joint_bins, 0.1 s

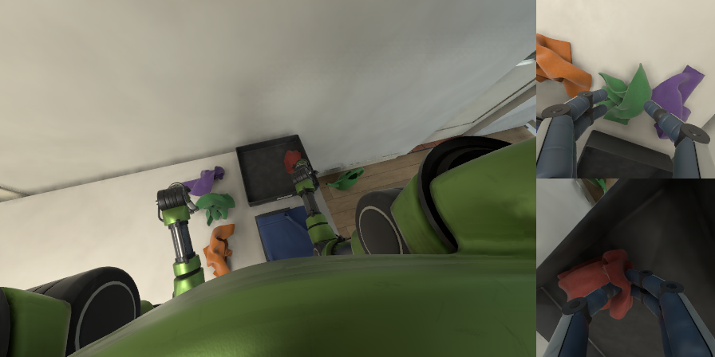R joints 6 -9 90 -36 -32 -135, 509 -310 50, 25 -12 -96, -84 46 -27, 1, tips 0 -11 145, 12 7 146, -12 8 146. L joints 2 -15 122 -12 -69 -162, 428 254 181, 0 0 -100, 94 33 0, 48, tips 0 33 146, 12 -32 147, -12 -32 147. Torso joints 771. Base. Camera 93 -16 955, 42 -11 -90, -26 -97 0

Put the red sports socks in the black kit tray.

127 125 127 120 132 136 0 128 128 128 128 128 128 128 128 128 128 128 128 128 128 128 98 128 128 128 128 128 128 128 128 128 128 128 128 128
